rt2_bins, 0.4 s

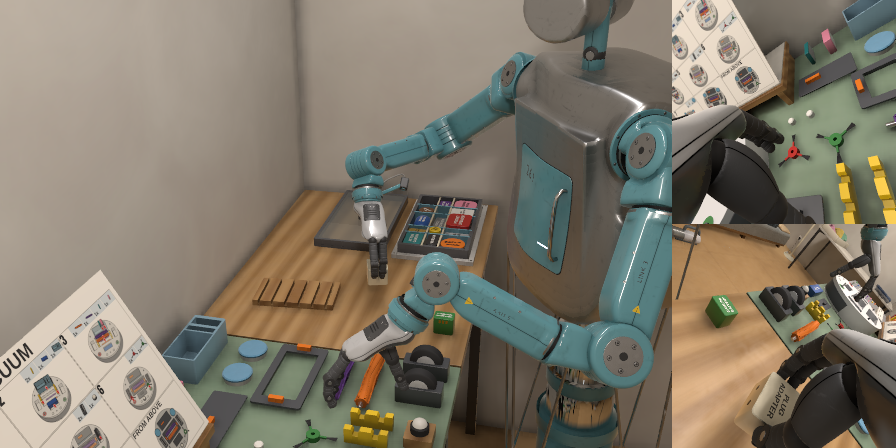R 389 -210 875, 0 1 -100, 19 98 1, 47, tips 15 15 124, 23 76 126, 7 77 125. L 524 239 907, 0 0 -100, -100 0 0, 96, tips 15 12 123, 21 -106 124, 4 -106 125. Base. Camera 758 1203 1668, -18 -89 -43, -98 21 -3

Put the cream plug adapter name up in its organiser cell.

0 132 77 128 128 128 45 170 128 128 128 128 128 128 128 128 128 128 128 128 128 128 128 0 128 128 128 128 128 128 128 128 128 128 128 128
